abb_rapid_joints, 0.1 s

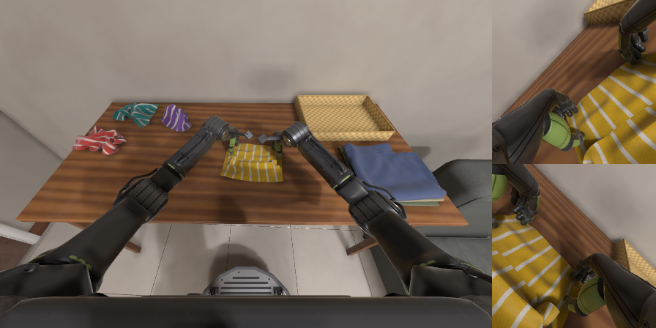R joints 45 19 -45 75 23 -66 31, 618 -133 775, 1 0 -100, 99 10 0, 37, tips 15 20 124, 21 72 125, 4 72 125, -13 73 122, -28 76 109. L joints 50 8 -46 61 24 -62 24, 641 55 776, 0 0 -100, -97 23 0, 38, tips 15 -20 125, 21 -73 126, 4 -73 125, -13 -73 122, -28 -76 109. Torso joints 390. Base. Head 0 52. Camera 98 0 1352, 62 0 -79, 0 -100 0
T_ROB_R: MoveAbsJ [44.8,19.3,-45.1,74.9,23.4,-65.8,31.3], vmax, fine, tool0;
T_ROB_R: g_MoveTo 37.0;
T_ROB_R: Set_thumb [15.2,20.2,124.0];
T_ROB_R: Set_index [21.1,71.9,125.4];
T_ROB_R: Set_middle [4.2,72.5,125.1];
T_ROB_R: Set_ring [-12.8,73.4,122.1];
T_ROB_R: Set_little [-27.7,75.5,109.2];
T_ROB_L: MoveAbsJ [50.3,8.0,-46.3,61.1,24.2,-61.6,24.0], vmax, fine, tool0;
T_ROB_L: g_MoveTo 37.8;
T_ROB_L: Set_thumb [14.5,-20.3,124.9];
T_ROB_L: Set_index [21.0,-73.4,125.7];
T_ROB_L: Set_middle [4.2,-72.9,125.3];
T_ROB_L: Set_ring [-12.9,-73.3,121.9];
T_ROB_L: Set_little [-27.7,-75.9,109.2];
Set_torso [390.4];
Set_base [0.0,0.0,0.0];
Set_head [0.0,51.9];

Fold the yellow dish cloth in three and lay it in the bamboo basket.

T_ROB_R: MoveAbsJ [45.1,19.3,-45.1,74.7,23.9,-66.4,31.1], vmax, fine, tool0;
T_ROB_R: g_MoveTo 37.9;
T_ROB_R: Set_thumb [15.3,20.3,124.0];
T_ROB_R: Set_index [21.3,72.9,125.6];
T_ROB_R: Set_middle [4.2,72.9,125.3];
T_ROB_R: Set_ring [-12.8,73.5,122.0];
T_ROB_R: Set_little [-27.0,75.4,109.6];
T_ROB_L: MoveAbsJ [50.6,8.1,-46.2,61.4,24.7,-62.3,23.7], vmax, fine, tool0;
T_ROB_L: g_MoveTo 37.9;
T_ROB_L: Set_index [21.1,-74.2,125.8];
T_ROB_L: Set_middle [4.3,-72.6,125.3];
T_ROB_L: Set_ring [-12.8,-73.3,121.8];
T_ROB_L: Set_little [-27.1,-75.6,108.7];
Set_base [-0.1,0.0,0.0];
Set_head [0.1,51.8];
